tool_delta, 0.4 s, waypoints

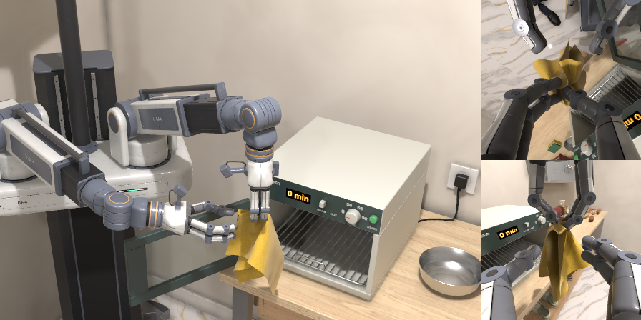R -14 803 1183, 99 14 6, 6 0 -100, 56, tips 0 -37 145, 12 37 146, -12 36 146. L 51 783 1181, 0 100 -1, -6 1 100, 0, tips 0 9 143, 12 -6 145, -12 -3 146. Camera 1106, 1 48 88, 100 -2 0

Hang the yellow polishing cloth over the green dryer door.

R500500521500500500486t500508500i500492500m500492500 L501500499500500499500t500477486i500517491m500521489
